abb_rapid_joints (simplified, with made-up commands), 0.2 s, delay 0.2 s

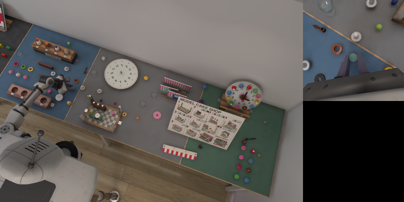R joints -94 86 102 99 -104 -59 -133, 678 285 27, 33 -33 -88, -71 -71 0, 21. Torso joints 649. Base. Camera 188 -402 1643, 34 9 -94, 34 -94 3
MoveAbsJ [-94.0,85.6,101.6,98.8,-104.2,-58.5,-133.1], v10, fine, tool0;
g_MoveTo 21.2;
Set_torso [649.5];
Set_base [0.0,0.0,0.0];

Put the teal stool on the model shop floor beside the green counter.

MoveAbsJ [-95.1,89.4,98.7,101.5,-107.7,-60.7,-133.8], v150, fine, tool0;
g_MoveTo 17.3;
Set_torso [644.1];
Set_base [0.0,-0.1,0.0];
